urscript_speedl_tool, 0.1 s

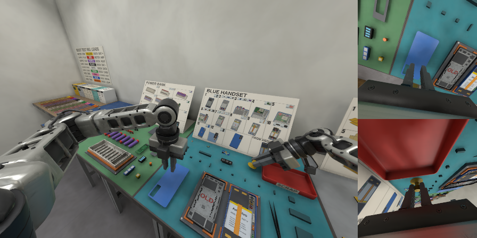R 317 382 355, -65 72 24, -35 -1 -94, 14. L -33 338 294, 0 100 1, 93 1 -36, 17. Base. Camera 422, 0 46 89, 100 0 0

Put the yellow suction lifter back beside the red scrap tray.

speedl(in_tool([0.028, -0.011, 0.026, 0.00, 0.00, 0.00]), a=5) # right
rq_move(255) # right
speedl(in_tool([0.000, 0.000, 0.000, 0.00, 0.00, 0.00]), a=5) # left
rq_move(216) # left
set_base([0.000, 0.000, 0.00])
